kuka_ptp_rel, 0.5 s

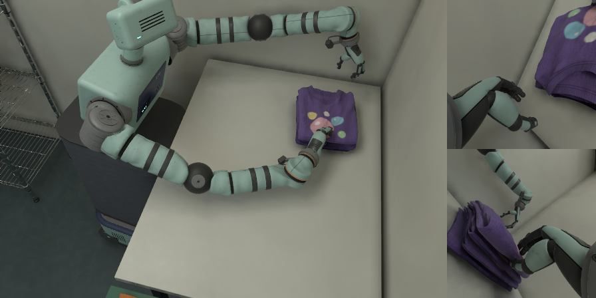R joints 79 15 -33 41 -61 48 73, 711 92 63, 34 73 -59, 9 60 80, 19, tips 13 24 105, 18 55 105, 4 55 105. L joints 94 49 -32 37 90 -104 20, 718 374 124, -20 15 -97, -95 20 23, 45, tips 12 -10 104, 18 -68 105, 3 -68 105. Torso joints 145. Base. Camera 676 -770 1018, -22 58 -79, 94 35 0

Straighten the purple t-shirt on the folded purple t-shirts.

R: PTP_REL {A1 0.03, A2 0.50, A3 0.17, A4 0.31, A5 0.17, A6 -0.18, A7 0.45}
R: GRIP(30.3)
R: SET_thumb({thumb_x -0.2, thumb_y -6.0, thumb_z -0.2})
R: SET_index({index_x 0.0, index_y 6.5, index_z 0.0})
R: SET_middle({middle_x 0.0, middle_y 6.2, middle_z 0.0})
L: GRIP(45.3)
